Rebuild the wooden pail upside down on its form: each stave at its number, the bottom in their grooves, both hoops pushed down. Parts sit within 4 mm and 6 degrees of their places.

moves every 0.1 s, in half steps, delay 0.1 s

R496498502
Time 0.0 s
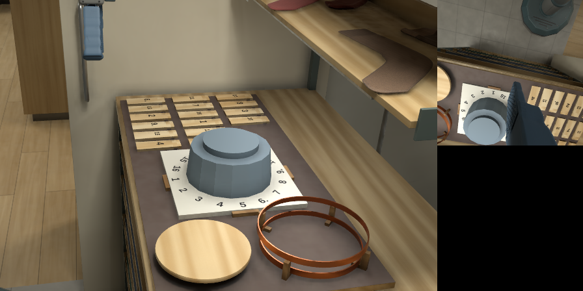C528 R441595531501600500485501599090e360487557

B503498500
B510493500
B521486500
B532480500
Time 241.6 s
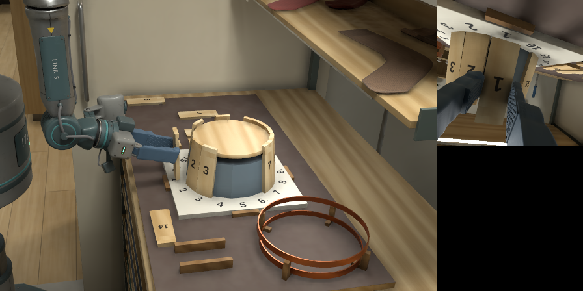C528 R482650535588531536463495593037e413536521

R530506509
R518506501
R506502498
R499500498500500500510
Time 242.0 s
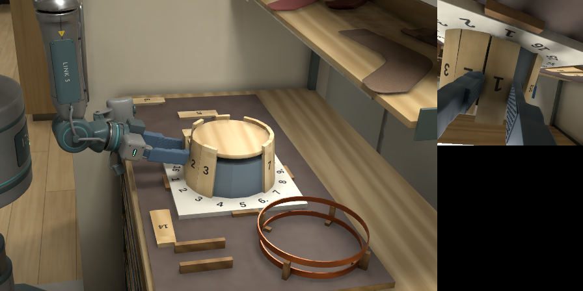C528 R487652536588530537462495593037e416539522

R498500501500500500508
R498498501
hold
hold
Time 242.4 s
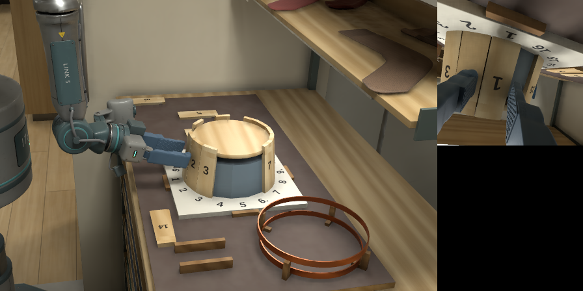C528 R488652536588530537462495593045e416539522

R495498504
hold
R495498504
hold
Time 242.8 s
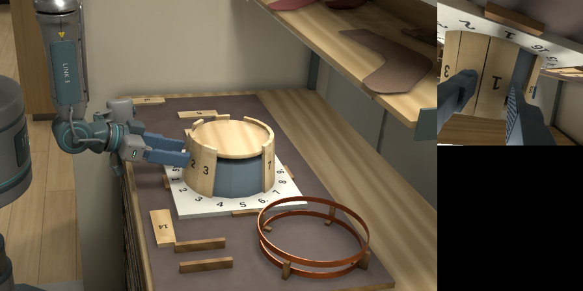C528 R487652536588530537462495593045e416539522

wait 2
R484492498
R471488499500502500503
R469486519498506510503
R478488546493508520500
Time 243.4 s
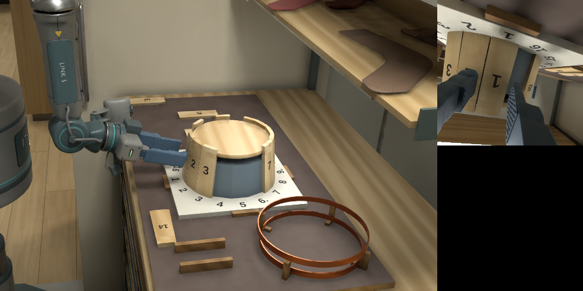C528 R485651536588530537463495593048e415538521

R486492575488508529500
R489500592485508532500
R492508599484506535500
R495512602482504536500
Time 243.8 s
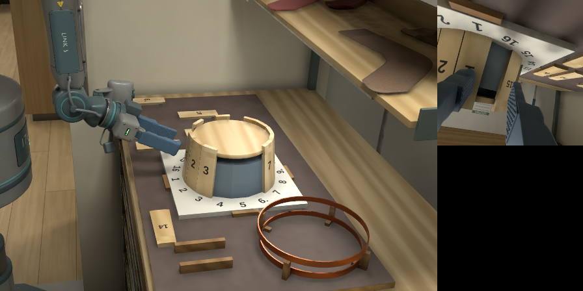C528 R482650549583547529469495595048e413526537

R501516601482502534500
R504518602482500534500
R506520602482500536500
R508518601482500536500
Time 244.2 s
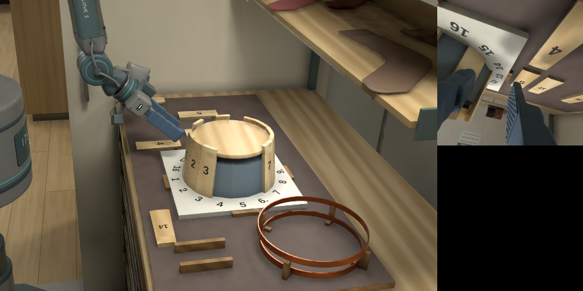C528 R483654569570569520472500596048e412518560

R509520600485502537500
R513520599487502536500
R513520594489504537500
R514518590492504538500
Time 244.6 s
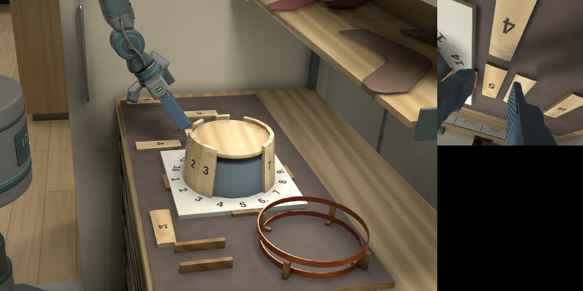C528 R485658590550586511473504596048e412517578

R514516585492504538500
R512516586495504539500
R512512582497504538500
R514508574499502539500
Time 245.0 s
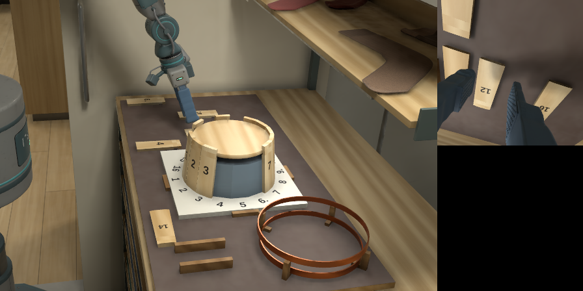C528 R489662607526596504476502597048e417523590

R513504568501502539500
R513504562501500539500
R511502558501498539500
R509500553501498539500
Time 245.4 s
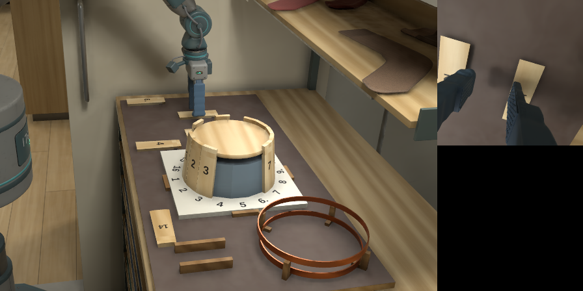C528 R492664622500600503478497597048e425535597

R507498543503496538500
R503498533502494536500
R500498520502496530500
R498498510500498522500
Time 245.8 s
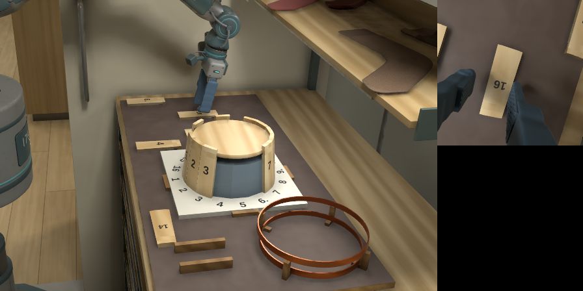C528 R494664631473596503477490597048e434552602

hold
R497498497502498504500
hold
hold
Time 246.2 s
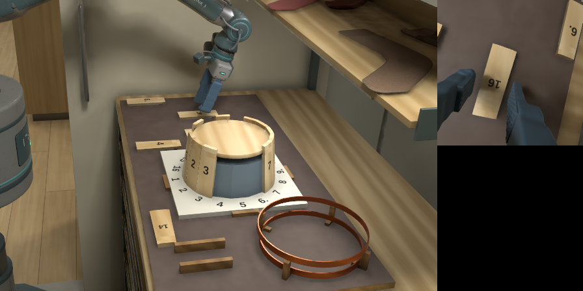C528 R494664633464593503477488596048e437559603

hold
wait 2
R497496497
R498496494
hold
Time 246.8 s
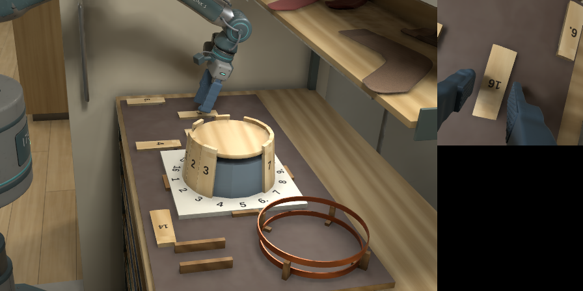C528 R494664633464593503476487596048e437559603

hold
R497498499
hold
R498506501502502499500
R499518503
R498528501504502498500
